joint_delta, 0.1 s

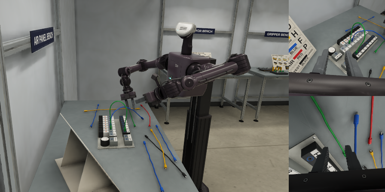R joints 44 70 -54 117 -80 4 75, 356 -221 98, -12 37 -92, -81 50 31, 33. L joints 13 113 -26 110 -4 47 -95, 498 310 346, 44 -76 -47, -87 -50 0, 33. Torso joints 769. Base. Camera 947 1416 742, -37 -88 -30, -93 38 5

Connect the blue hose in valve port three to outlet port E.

R643486342520463524612500 L500500498500501500499500 T501 B500500500
